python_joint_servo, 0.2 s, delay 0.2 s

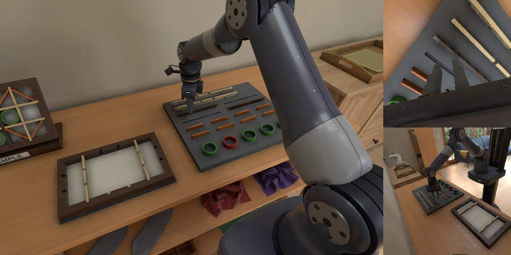R joints -3 60 60 0 60 -55, 636 26 72, 0 0 -100, 85 -53 0, 22. Torso joints 524. Base. Camera 6 302 605, 67 -30 -68, -41 -91 0
arm.servo_j([-0.045, 1.039, 1.051, 0.000, 1.049, -0.968])
arm.gripper.move(0.022)
torso.move(0.524)
base.move(0.000, 0.000, 0.000)

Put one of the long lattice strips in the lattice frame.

arm.servo_j([0.068, 1.146, 0.833, -0.004, 1.159, -1.380])
